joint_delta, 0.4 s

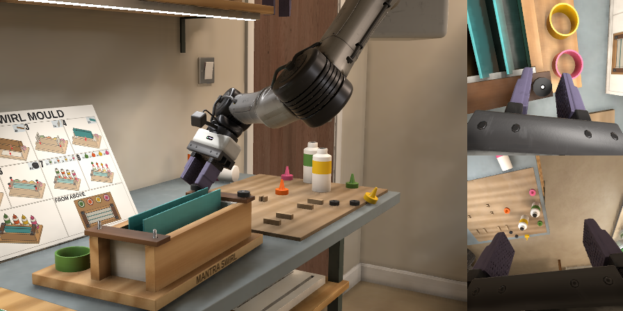R joints 32 131 -38 130 118 -70 40, 250 -500 516, 0 0 -100, -49 -87 0, 94. L joints 34 41 -76 112 8 -95 120, 432 230 130, 46 38 -80, 74 -66 12, 34. Torso joints 740. Base. Camera 307 1485 388, 4 -99 -16, -100 -4 0

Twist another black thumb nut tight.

L468507630472723540584500 B500500500
